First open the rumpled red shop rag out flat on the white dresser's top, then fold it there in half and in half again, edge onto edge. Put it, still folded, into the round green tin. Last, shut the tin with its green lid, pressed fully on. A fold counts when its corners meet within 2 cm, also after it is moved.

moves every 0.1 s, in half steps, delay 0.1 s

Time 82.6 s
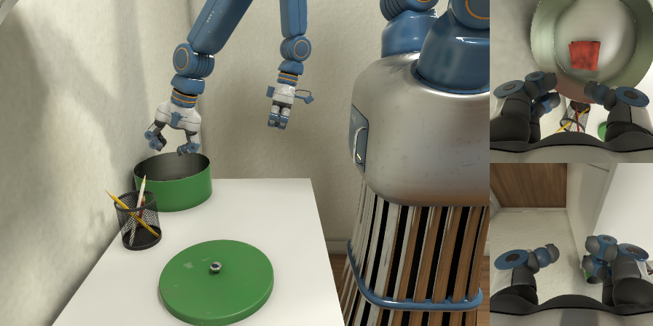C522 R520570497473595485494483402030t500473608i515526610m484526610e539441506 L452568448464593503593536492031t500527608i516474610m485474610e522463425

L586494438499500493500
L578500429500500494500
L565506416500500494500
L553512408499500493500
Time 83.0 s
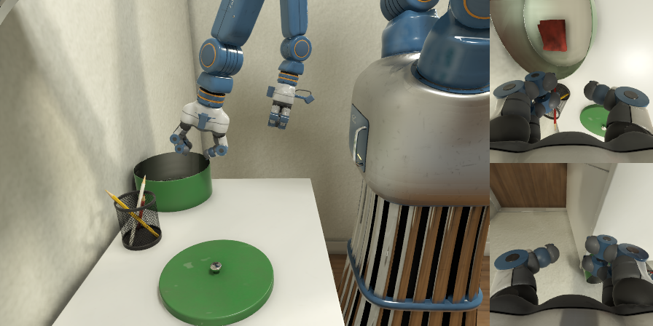C522 R520570497473595485494483402030t500473608i515526610m484526610e539441506 L470567434468595503594532492031t500527608i516474610m485474610e527450422

L537520403499500493500
L525524398500500494500
L518528396500500494500
L515528399499500496500
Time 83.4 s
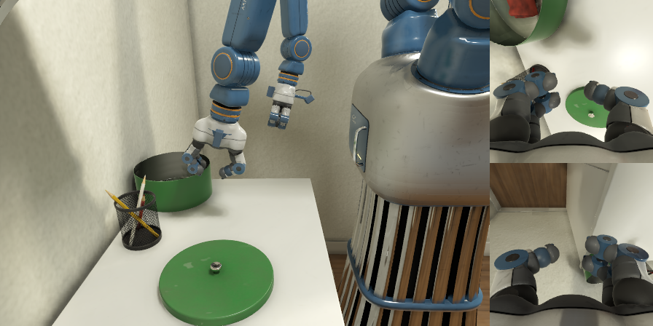C522 R520570497473595485494483402030t500473608i515526610m484526610e539441506 L479571413472596502596528492031t500527608i516474610m485474610e527449407

L515528399499500496500
L512526399
L514526397500500497500
L513526403499500496500
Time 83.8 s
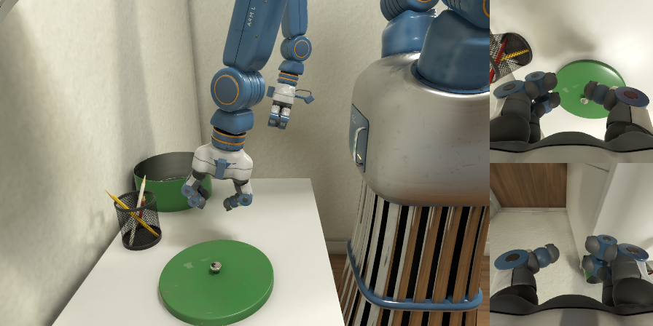C522 R520570497473595485494483402030t500473608i515526610m484526610e539441506 L481577390475597502596525492031t500527608i516474610m485474610e527454387

L512520423
L508514445500500497500
L505506472
L503502492
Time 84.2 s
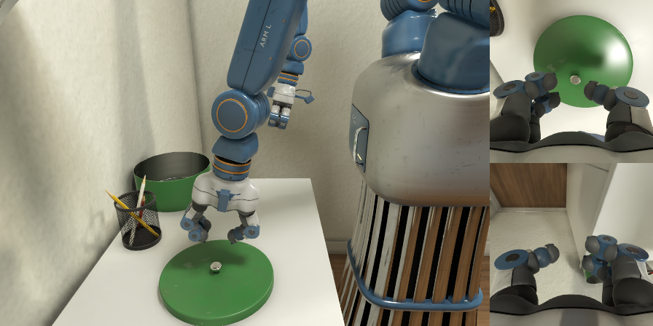C522 R520570497473595485494483402030t500473608i515526610m484526610e539441506 L484582373478597502597523492031t500527608i516474610m485474610e532461370

hold
hold
L500498500
hold
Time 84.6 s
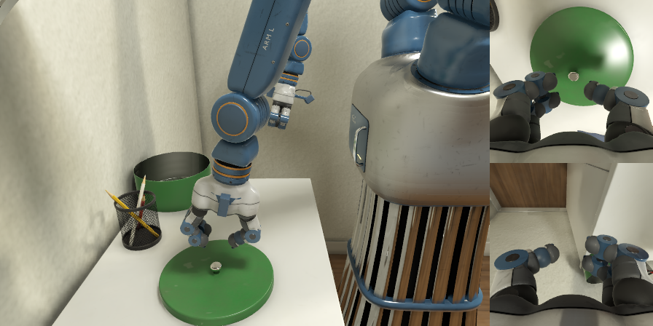C522 R520570497473595485494483402030t500473608i515526610m484526610e539441506 L484583372478598502597522492031t500527608i516474610m485474610e532461369

L500510500
L500532500
L502542499
L502542499
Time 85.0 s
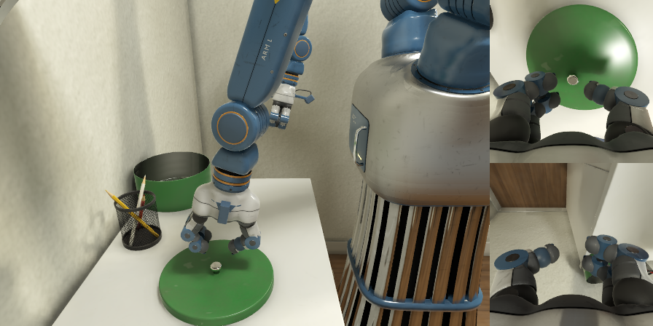C522 R520570497473595485494483402030t500473608i515526610m484526610e539441506 L484587372478598502597522492031t500527608i516474610m485474610e531464369

L502536499
L503530500
L501520502
hold
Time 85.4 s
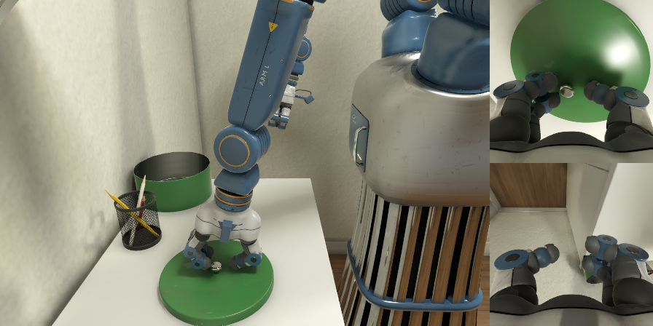C522 R520570497473595485494483402030t500473608i515526610m484526610e539441506 L484595371478598502597522492031t500527607i516474610m485474610e528471370

Lt500501501
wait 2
Lt500496501i500505500m500505500
hold
Li500505500m500501500
